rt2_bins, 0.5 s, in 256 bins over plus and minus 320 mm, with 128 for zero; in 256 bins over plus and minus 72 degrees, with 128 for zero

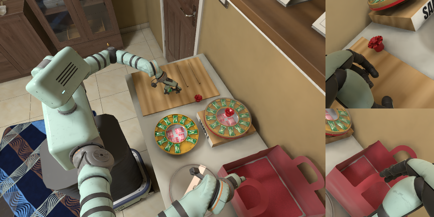R 449 -484 258, 0 0 -100, 100 0 0, 81, tips 13 -10 103, 18 89 104, 3 90 105. L 535 83 52, -6 -22 -97, -93 37 -2, 23, tips 13 -15 90, 13 -64 91, 6 -37 62. Base. Camera 229 -534 955, 20 51 -84, 90 -43 -5

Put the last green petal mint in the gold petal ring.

0 128 128 128 128 128 128 0 128 128 128 128 128 128 128 128 128 132 153 123 120 130 153 184 128 128 128 128 128 128 128 128 128 128 128 128
